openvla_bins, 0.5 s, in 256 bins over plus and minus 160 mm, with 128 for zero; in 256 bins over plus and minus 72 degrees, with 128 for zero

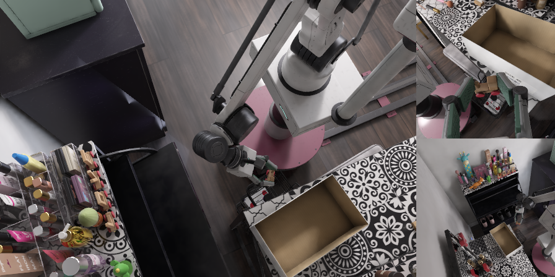R 189 111 1145, 74 36 57, -23 93 -29, 38. Camera 2118, 0 -29 -96

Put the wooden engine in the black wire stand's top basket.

128 139 163 128 128 128 73
